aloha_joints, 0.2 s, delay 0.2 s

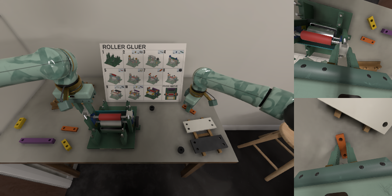R joints 77 36 -83 80 102 -96 26, 551 -224 14, 0 1 -100, -73 68 0, 19. L joints 99 54 -94 116 120 -104 95, 447 235 144, -1 0 -100, 0 100 0, 21. Torso joints 282. Base. Head 0 49. Camera 167 0 534, 66 0 -75, 0 -100 0
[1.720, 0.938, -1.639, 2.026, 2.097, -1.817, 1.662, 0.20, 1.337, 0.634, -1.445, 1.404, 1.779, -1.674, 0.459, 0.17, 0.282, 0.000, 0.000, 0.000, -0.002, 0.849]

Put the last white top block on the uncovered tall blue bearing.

[1.671, 0.935, -1.644, 2.019, 2.033, -1.779, 1.644, 0.00, 1.337, 0.633, -1.445, 1.403, 1.778, -1.674, 0.459, 0.00, 0.282, 0.000, 0.000, 0.000, -0.003, 0.849]
